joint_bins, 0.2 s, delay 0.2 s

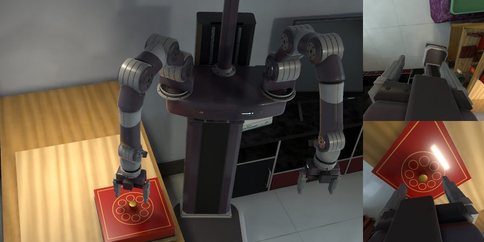R joints 28 42 35 100 2 2 -15, 344 -339 133, 1 0 -100, -26 -97 0, 94. L joints 14 23 32 97 0 27 -14, 418 276 260, 0 0 -100, 0 -100 0, 94. Torso joints 881. Base. Camera 1481 -241 1485, -75 4 -66, 2 100 4

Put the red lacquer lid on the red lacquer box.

128 118 125 135 127 134 129 255 128 128 128 128 128 128 128 255 128 128 128 128
